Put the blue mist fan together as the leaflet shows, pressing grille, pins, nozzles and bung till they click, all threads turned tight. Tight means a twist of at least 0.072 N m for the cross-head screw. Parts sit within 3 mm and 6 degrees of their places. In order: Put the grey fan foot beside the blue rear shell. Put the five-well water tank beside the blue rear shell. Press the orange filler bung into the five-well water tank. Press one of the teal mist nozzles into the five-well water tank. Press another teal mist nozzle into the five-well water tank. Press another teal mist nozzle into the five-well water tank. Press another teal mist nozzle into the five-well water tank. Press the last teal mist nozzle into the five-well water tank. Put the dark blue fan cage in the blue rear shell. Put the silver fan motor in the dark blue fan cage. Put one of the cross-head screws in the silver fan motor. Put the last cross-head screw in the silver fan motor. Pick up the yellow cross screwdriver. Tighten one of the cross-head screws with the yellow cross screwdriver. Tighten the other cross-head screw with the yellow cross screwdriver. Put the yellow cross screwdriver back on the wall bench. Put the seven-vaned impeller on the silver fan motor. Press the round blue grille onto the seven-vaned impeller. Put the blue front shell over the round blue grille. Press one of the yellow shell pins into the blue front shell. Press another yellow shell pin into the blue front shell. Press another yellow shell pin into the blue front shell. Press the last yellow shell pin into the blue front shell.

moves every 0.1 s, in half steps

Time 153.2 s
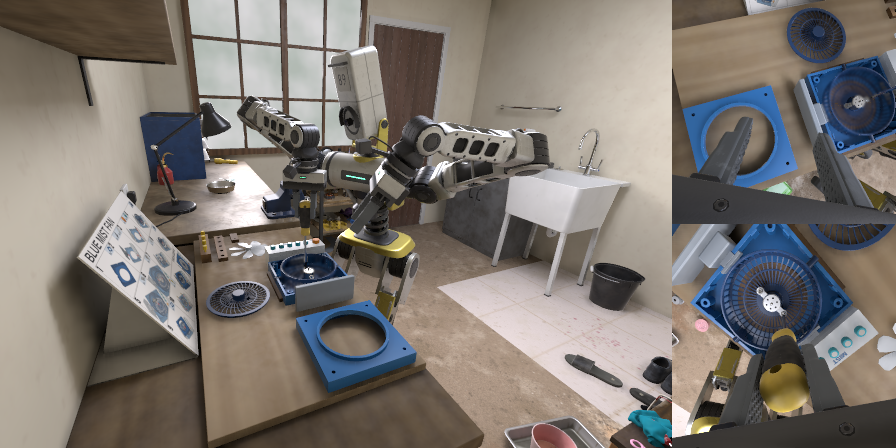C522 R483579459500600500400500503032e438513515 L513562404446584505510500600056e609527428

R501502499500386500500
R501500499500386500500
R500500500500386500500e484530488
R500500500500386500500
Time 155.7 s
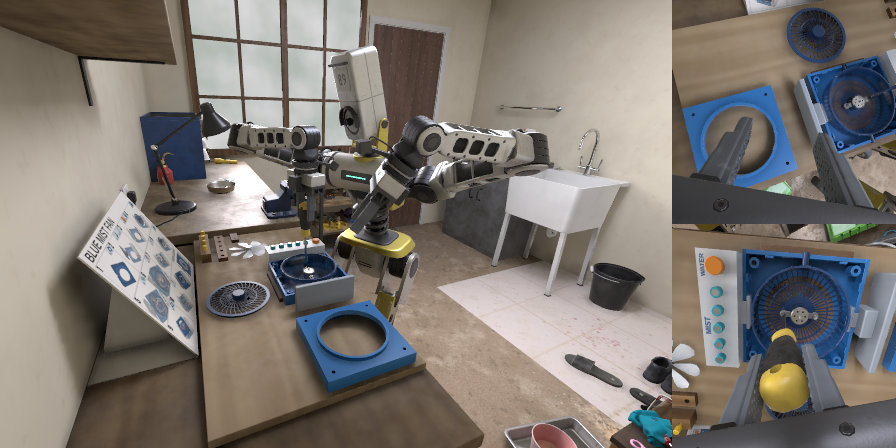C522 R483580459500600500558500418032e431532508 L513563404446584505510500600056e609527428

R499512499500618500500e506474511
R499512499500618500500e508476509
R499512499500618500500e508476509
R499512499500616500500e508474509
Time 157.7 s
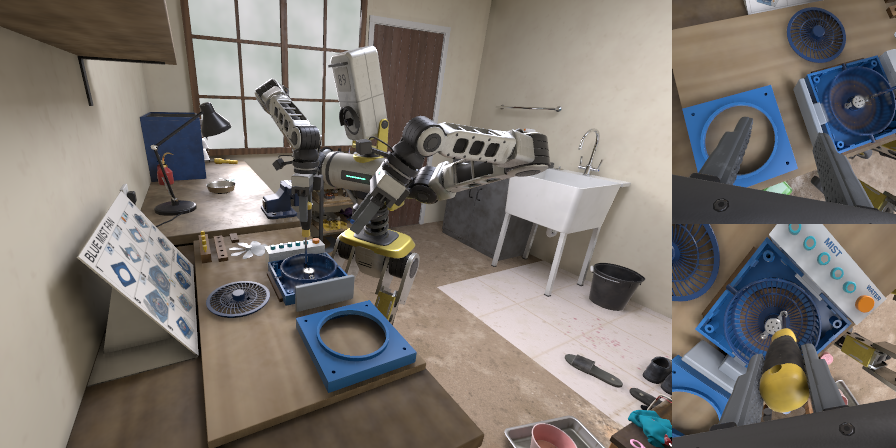C522 R483580459500600500517500599032e451501519 L513563404446584505510500600056e609527428

R499494499500412500500
R499498499500392500500
R500500500500388500500e465530491
R500500500499386499500
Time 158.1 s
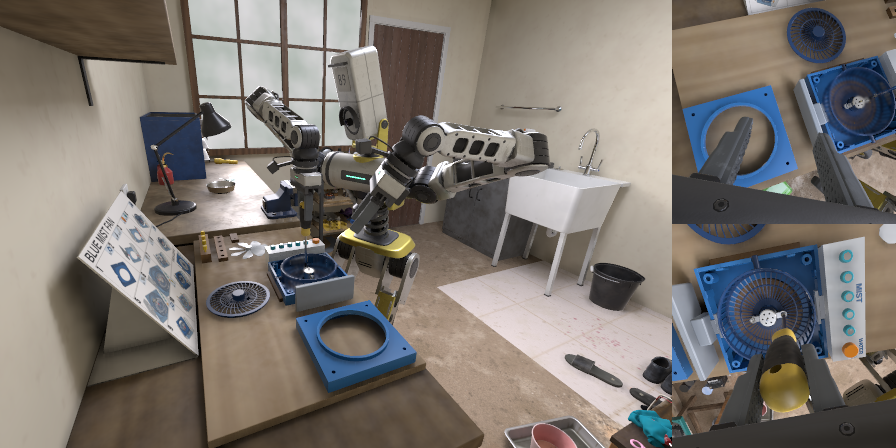C522 R483579459499600500446499584032e444507517 L513562404446584505510500600056e609527428

R500500500500386500500
R500500497500386500500
R500500497500386500500e478530489
R500502500500386500500
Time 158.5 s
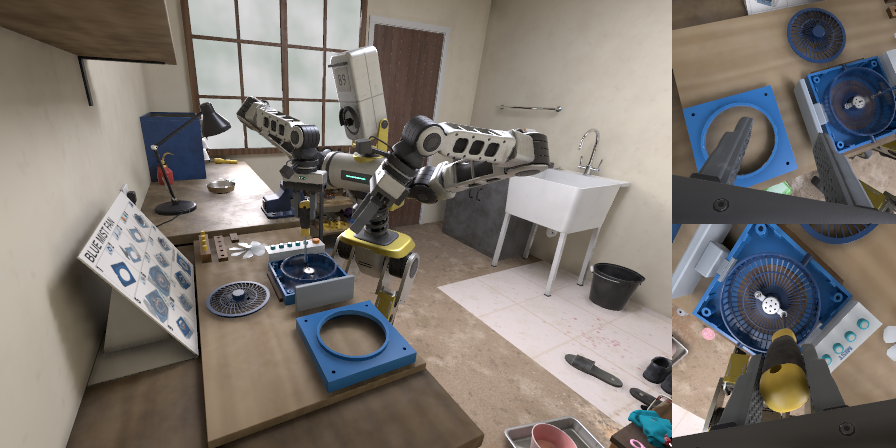C522 R483579459500600500401500514032e438515514 L513563404446584505510500600056e609527428

R501500501500386500500
R501500499500386500500
R501500499500386500500e487528488
R501500501501386499500
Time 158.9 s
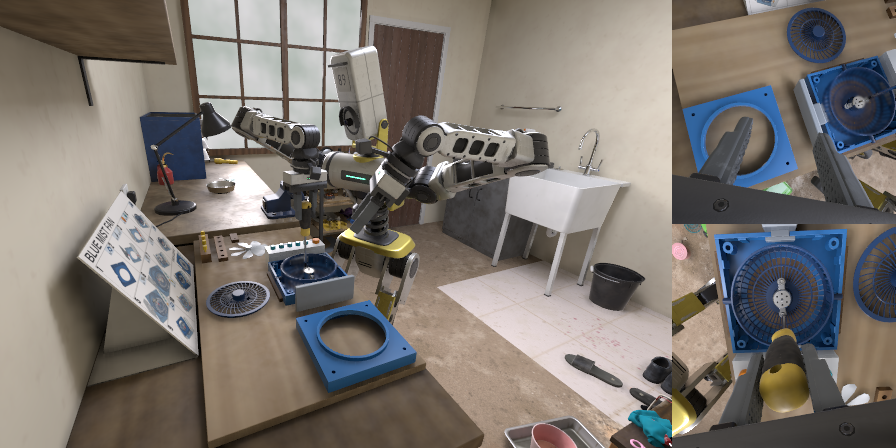C522 R483579459500600499424499434032e434522512 L513563404446584505510500600056e609527428

R501500501501386499500
R500502500500386500500e489528488
R500500500500386500500
R501500501500386500500
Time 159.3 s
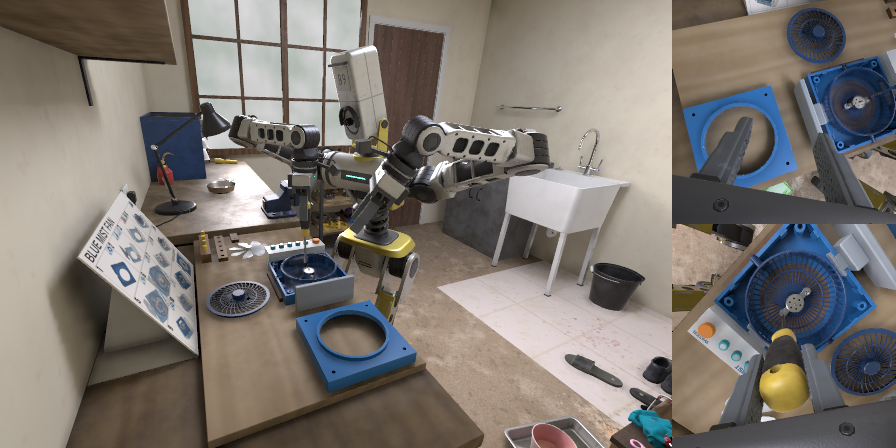C522 R483579459500600500500500400032e431528509 L513562404446584505510500600056e609527428

R501500501500386500500e495524490
R501500501500386500500
R500500500500384500500
R500500500500384500500
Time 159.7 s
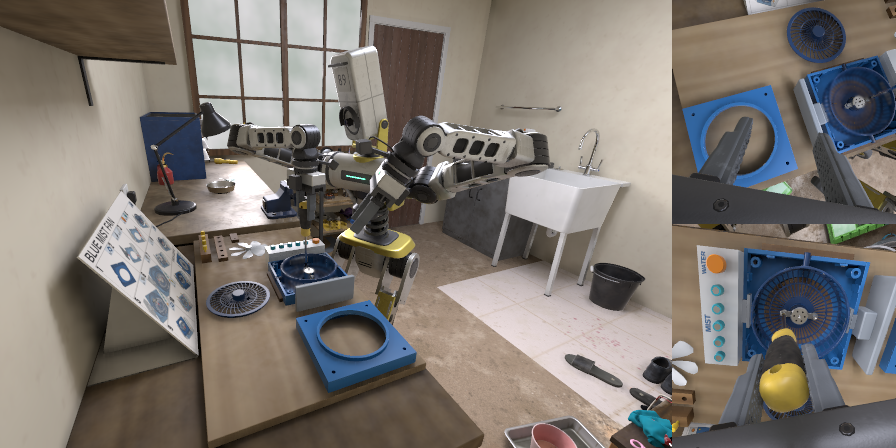C522 R483579459500600500576500435032e430534507 L513563404446584505510500600056e609527428

R500502500500394500500e497520492
R501510501500434500500
R501514501500476500500
R500512500
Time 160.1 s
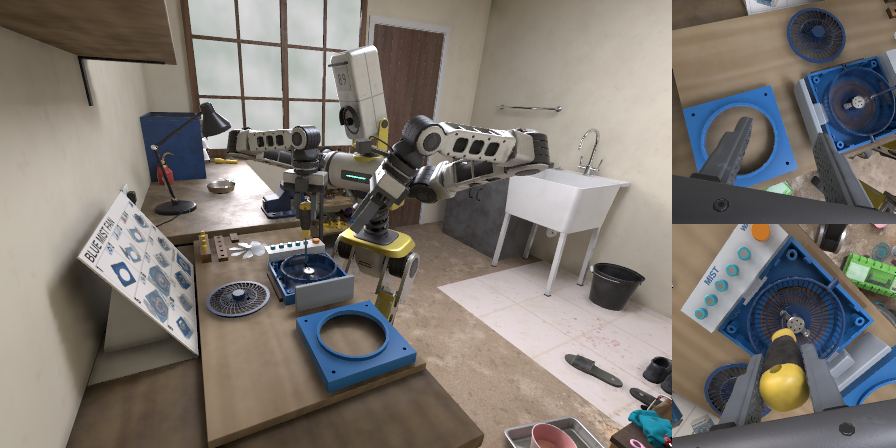C522 R483580459500600500598500480032e430537506 L513562404446584505510500600056e609527428

hold
hold
R500512500500548500500
R500512500500596500500
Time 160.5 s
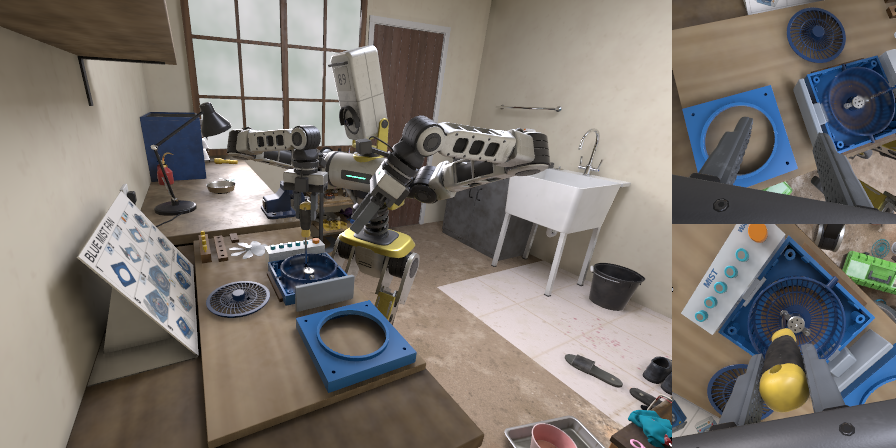C522 R483580459500600500595500468032e430537506 L513563404446584505510500600056e609527428

R499514499500614500500e502478510
R499514499501616499500e504476511
R499514499501618499500e505478510
R499514499500618500500
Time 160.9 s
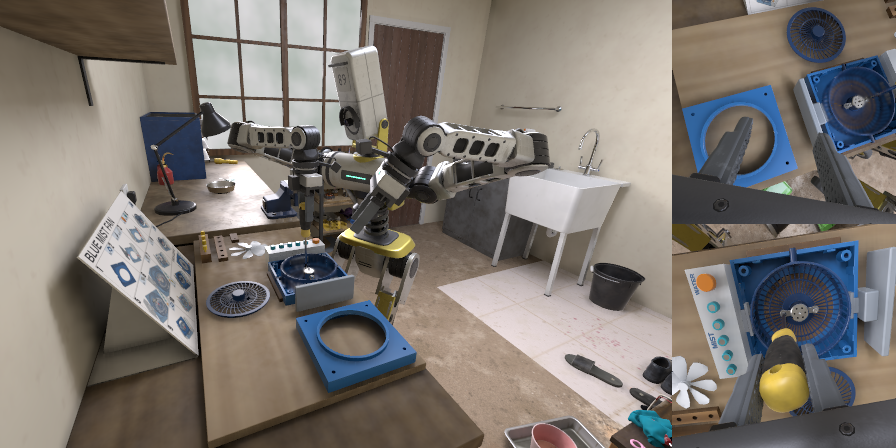C522 R483580459500600500539500408032e431531508 L513563404446584505510500600056e609527428

R499514499500618500500
R499514499500618500500
R499514499500618500500e509472511
R499514499500616500500e512470511
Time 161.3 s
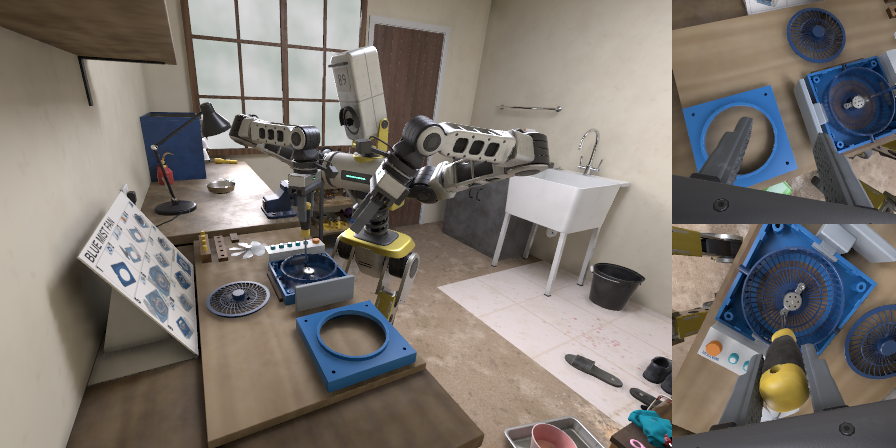C522 R483580459500600500455500411032e432525510 L513562404446584505510500600056e609527428

R499514499500616500500e510472509
R497514500500618500500e513474509
R497514500500618500500e515472510
R497514500500618500500e516472509
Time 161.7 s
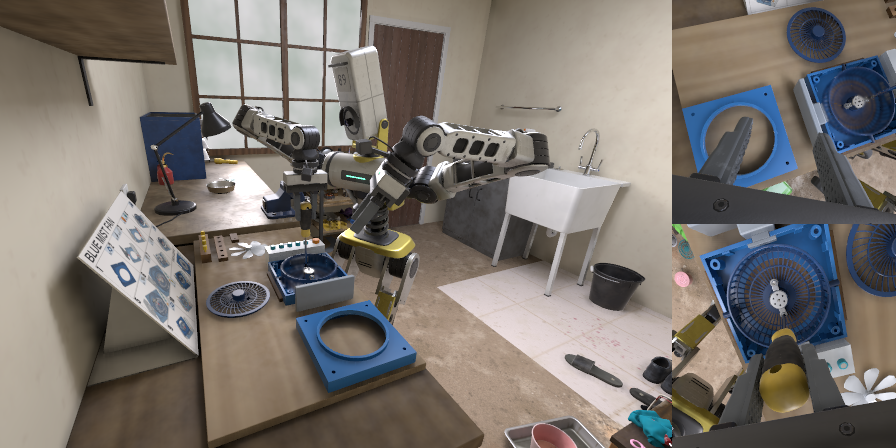C522 R483580459500600500403500475032e435519513 L513563404446584505510500600056e609527428

R499514501501618501500e519470509
R499514501501616501500e522470509
R499514501500616500500e523470510
R499514501500618500500e526468510
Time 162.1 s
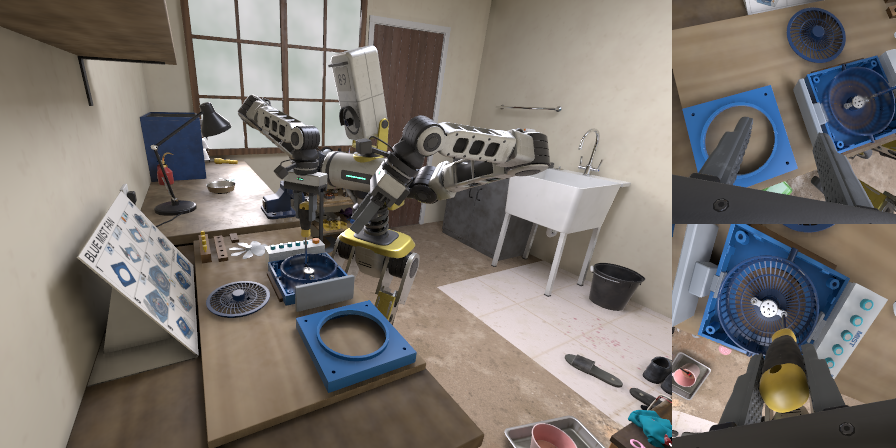C522 R483580459500600499417500556032e440512515 L513562404446584505510500600056e609527428

R499514501500618500500e530468508
R500514500501618501500e533468508
R500514500501618501500e539468508
R499512501500610500500e537470509
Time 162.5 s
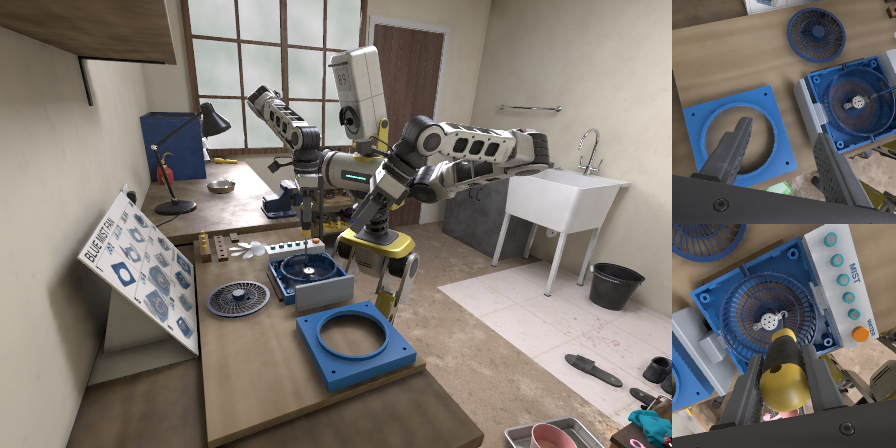C522 R483580459499600500489500599032e447505518 L513563404446584505510500600056e609527428

R499506501500570500500e523480507
R499498501501518499500
R497496500501458499500
R499496499500412500500
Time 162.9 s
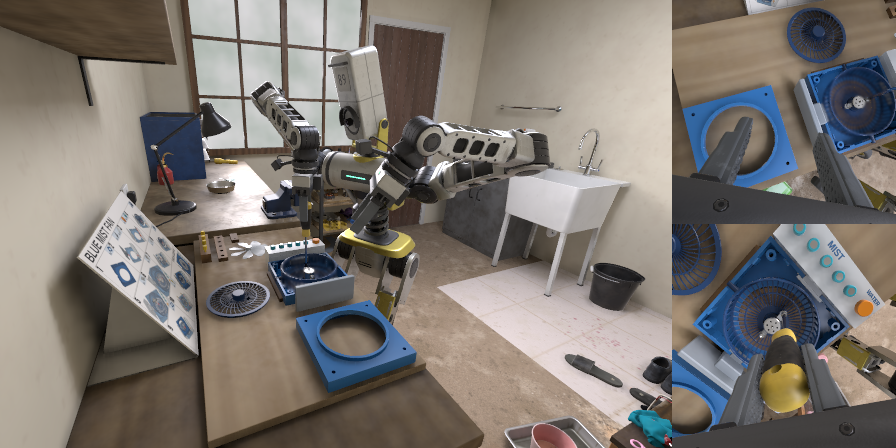C522 R483580459500600500504500600032e448504518 L513563404446584505510500600056e609527428

R499498499500392500500
R499498499500388500500
R499498499500386500500e474530490
R501500499500386500500
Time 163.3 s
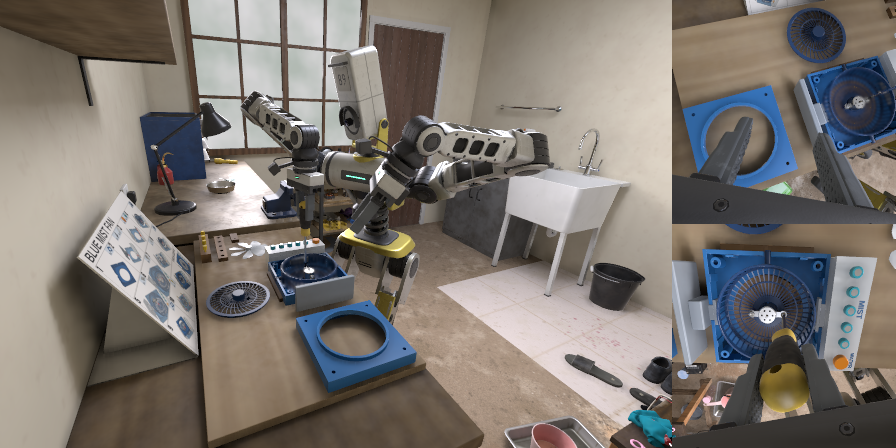C522 R483579459500600500429499571032e441511516 L513563404446584505510500600056e609527428

R501500499499386499500
R501500499499386499500
R500502500500386500500e481530488
R500502500500386500500
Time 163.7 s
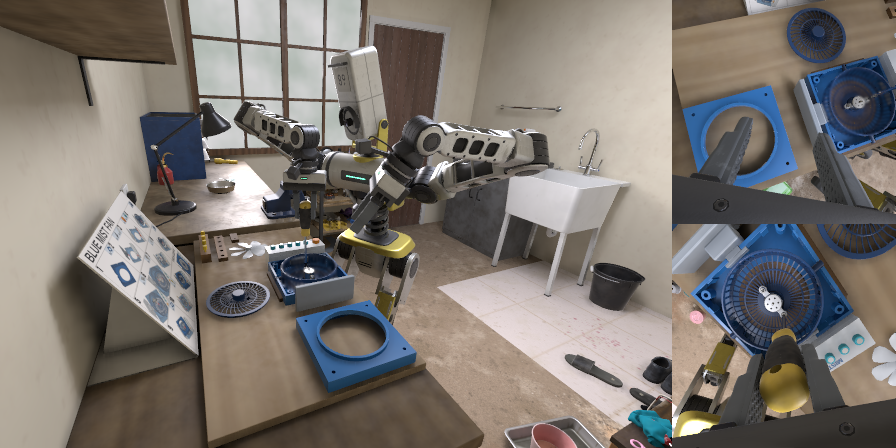C522 R483579459500600500400500493032e436518513 L513562404446584505510500600056e609527428

R501500499500386500500
R503500500500386500500
R501500501500386500500e490524491
R501500501500386500500
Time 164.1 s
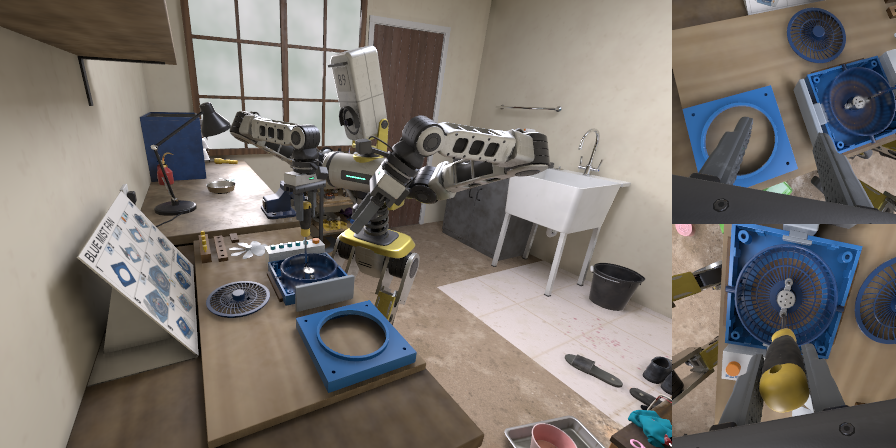C522 R483580459500600500440500420032e433525510 L513563404446584505510500600056e609527428

R500500500500386500500
R500502500500386500500
R500500500500386500500e494526489
R501500501500386500500
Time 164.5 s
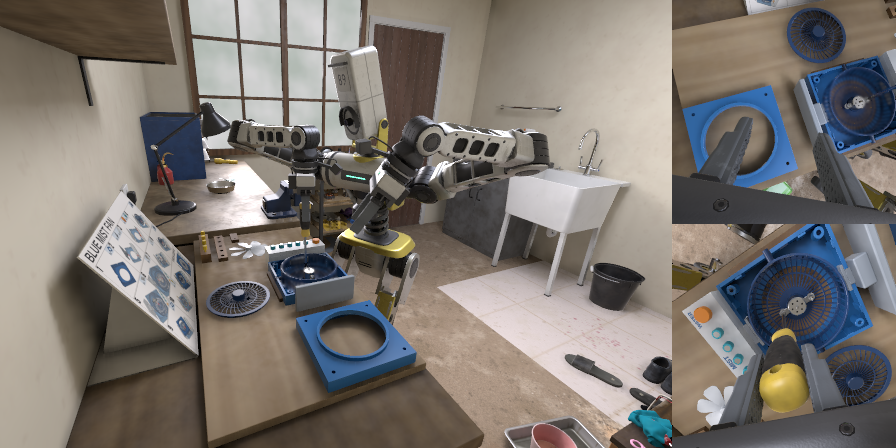C522 R483580459500600500521500402032e431531508 L513563404446584505510500600056e609527428

R501500501500386500500
R501500501500384500500e497522492
R500500500500384500500
R500502500501394501500
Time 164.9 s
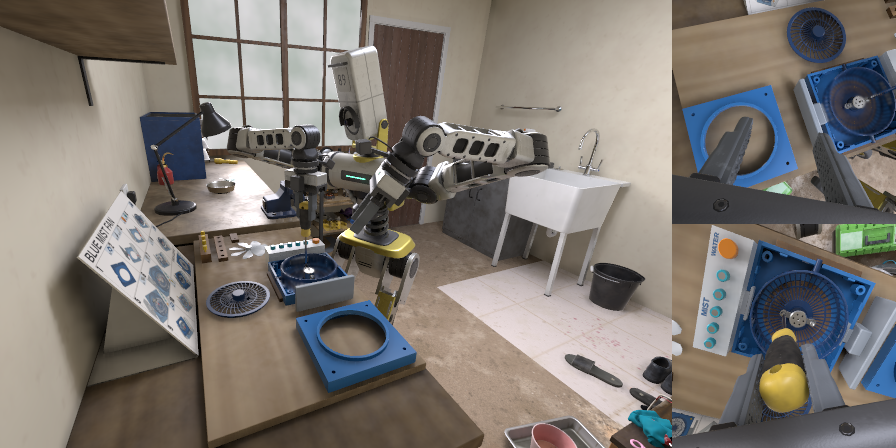C522 R483580459501600500588499452032e430536506 L513563404446584505510500600056e609527428

R500508500501434501500
R500514500500476500500
R500514500
hold
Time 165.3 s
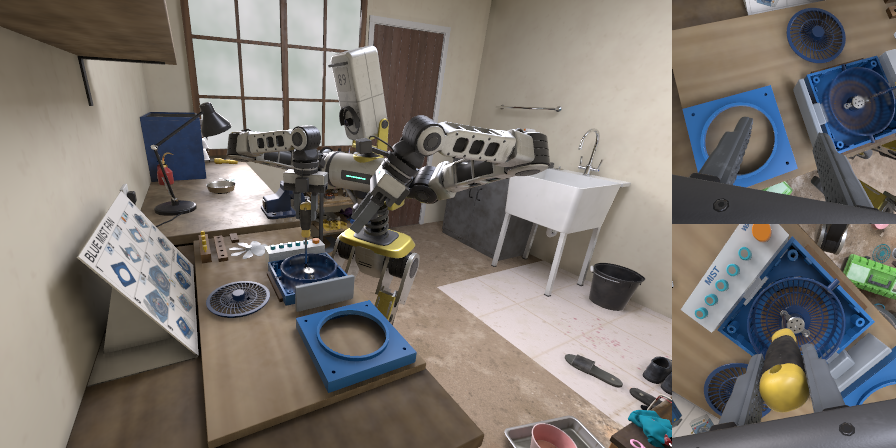C522 R483580459500600500598500481032e430539505 L513562404446584505510500600056e609527428

hold
R500514500500548500500
R500514500500596500500e499482510
R499514499500614500500e501476511
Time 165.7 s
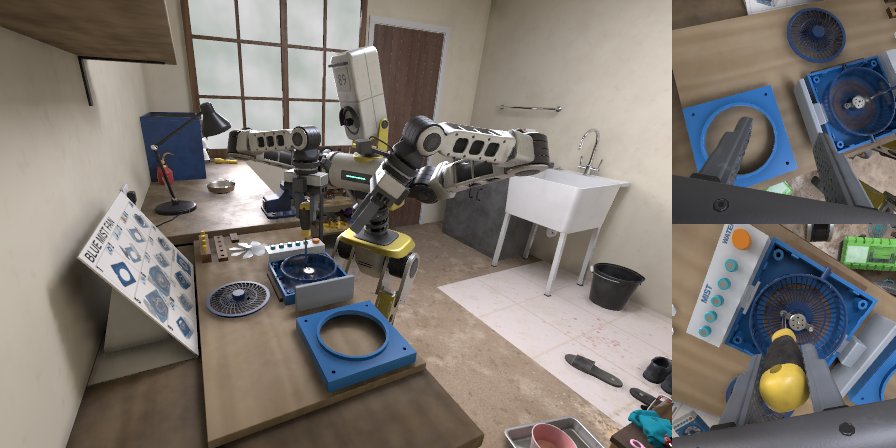C522 R484580459500600500586500449032e430536506 L513562404446584505510500600056e609527428

R499514499500616500500e502478510
R499514499500618500500
R499514499500618500500
R499514499500618500500
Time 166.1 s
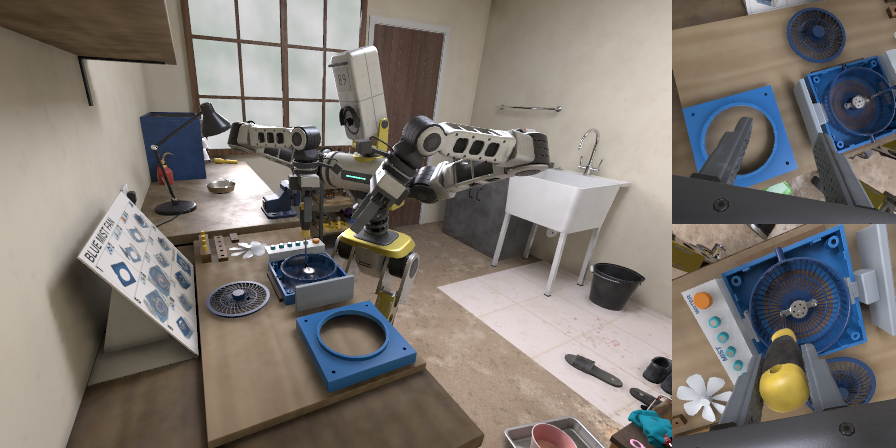C522 R484580459500600500518500402032e431531508 L513563404446584505510500600056e609527428

R499514499500618500500e505476510
R499514499500618500500e506474511
R499514499500616500500e509474511
R499514499500616500500e509474511
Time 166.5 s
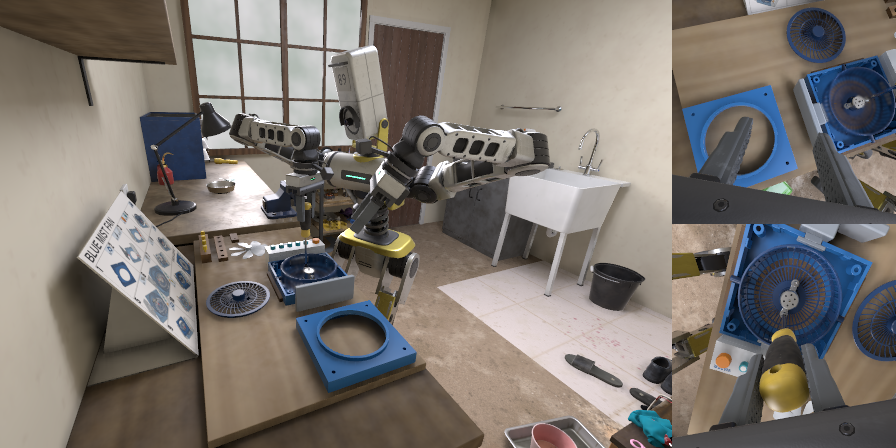C522 R483580459500600500438500422032e432525510 L513563404446584505510500600056e609527428

R497514500500618500500e509474511
R497514500500618500500e512474511
R497514500500618500500e515472510
R500514500500618500500e518470510
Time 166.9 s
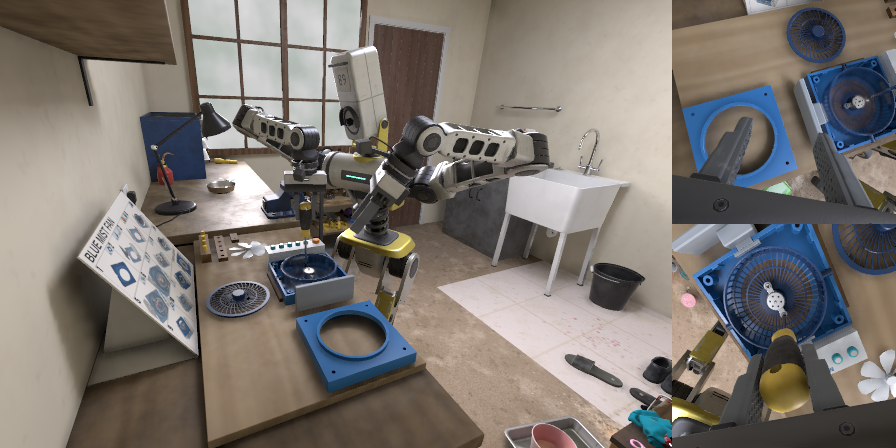C522 R483580459500600500400500496032e435519513 L513563404446584505510500600056e609527428

R500514500500616500500e519470509
R499514501500616500500e522470509
R499514501500618500500
R500514500500618500500
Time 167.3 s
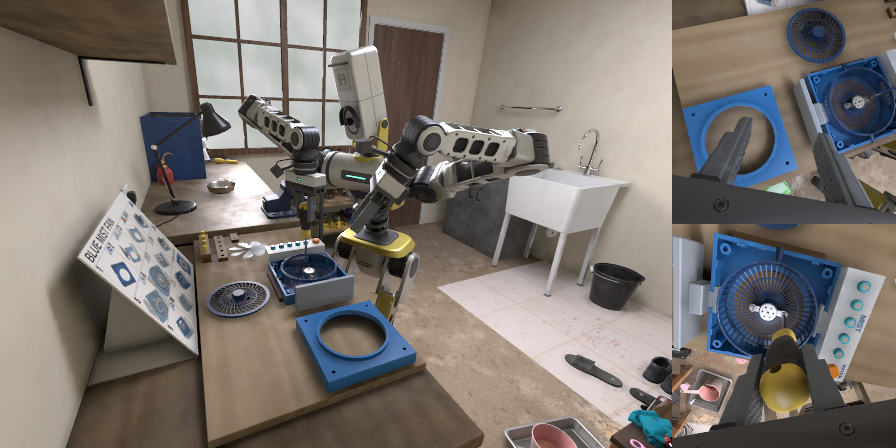C522 R483580459500600500431500573032e440512515 L513562404446584505510500600056e609527428

R500514500500618500500
R500514500500618500500
R499514501500610500500e536468511
R499506501500570500500
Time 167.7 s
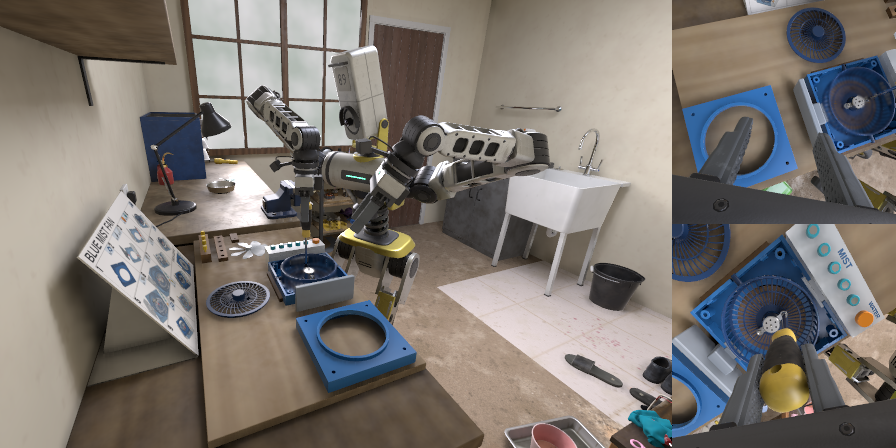C522 R483580459500600500508500600032e447505518 L513563404446584505510500600056e609527428

R500498500500520500500
R499496499500458500500
R499496499500412500500
R499498499500392500500
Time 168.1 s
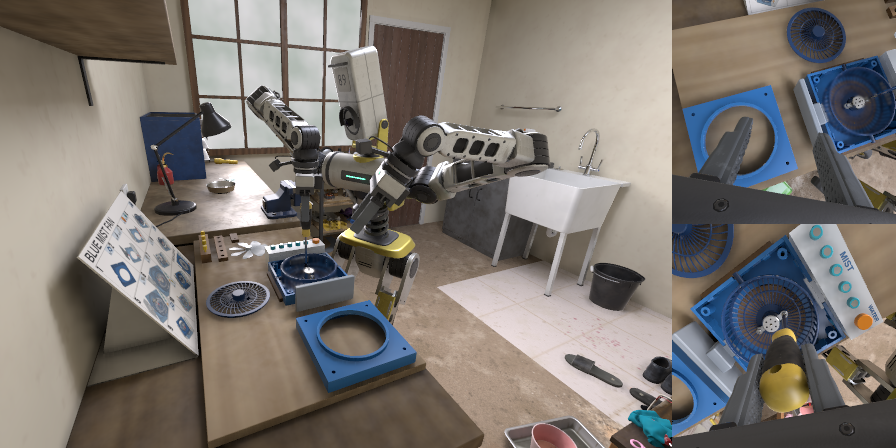C522 R483580459499600500485500599032e445507517 L513562404446584505510500600056e609527428

R499500499500386500500
R499500499500386500500
R500500500500386500500e477530487
R501500499500386500500
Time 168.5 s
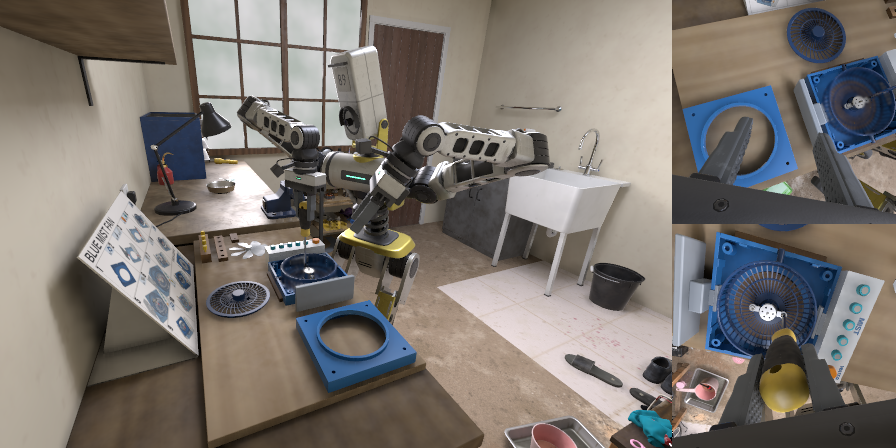C522 R483580459500600500416500554032e438514514 L513562404446584505510500600056e609527428

R501500499500386500500
R500500500500386500500
R500500500500386500500e485528490
R501502499500386500500
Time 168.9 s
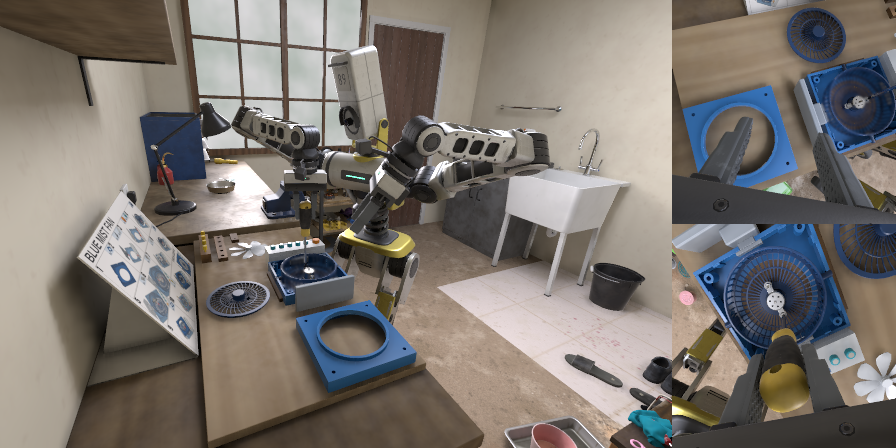C522 R483580459500600499404500472032e434521512 L513562404446584505510500600056e609527428

R503500500500386500500
R500500500500386500500
R500500500500386500500e492526491
R501500501500386500500
